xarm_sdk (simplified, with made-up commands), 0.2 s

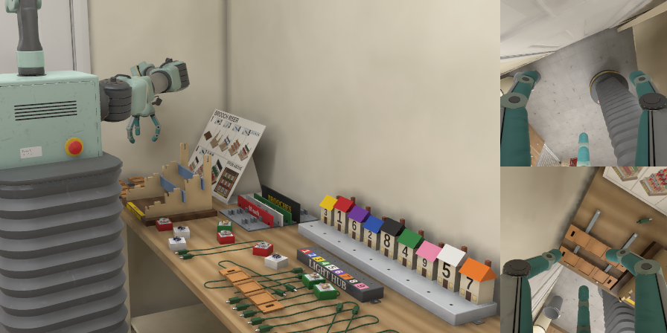R 573 -557 189, 18 -3 -98, -97 16 -18, 76, tips 0 -46 147, 40 23 147, -40 23 146. L 615 69 339, 0 0 -100, 0 -100 0, 142, tips 0 82 147, 71 -41 147, -71 -41 147. Base. Camera -1587 496 666, 79 -57 -24, -58 -81 1
right.set_servo_cartesian([573.2, -557.0, 189.1, -169.6, -0.1, -99.3])
right.set_gripper_position(453)
right.move_thumb(0.0, -45.8, 146.9)
right.move_index(40.0, 23.0, 146.8)
right.move_middle(-39.6, 22.9, 146.4)
left.set_servo_cartesian([614.6, 69.1, 339.3, -179.9, 0.1, 0.0])
left.set_gripper_position(850)
left.move_thumb(0.0, 82.0, 146.6)
left.move_index(71.1, -41.0, 146.5)
left.move_middle(-71.1, -41.1, 146.5)
base.move(0.0, 0.0, 0.0)

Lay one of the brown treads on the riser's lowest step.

right.set_servo_cartesian([574.5, -554.4, 118.0, -169.1, 0.0, -98.8])
right.set_gripper_position(455)
right.move_thumb(0.0, -46.0, 146.9)
right.move_index(39.5, 22.9, 146.2)
right.move_middle(-39.9, 23.1, 146.4)
left.set_servo_cartesian([614.7, 69.6, 339.3, -179.9, 0.2, 0.0])
base.move(-0.1, -0.1, 0.0)
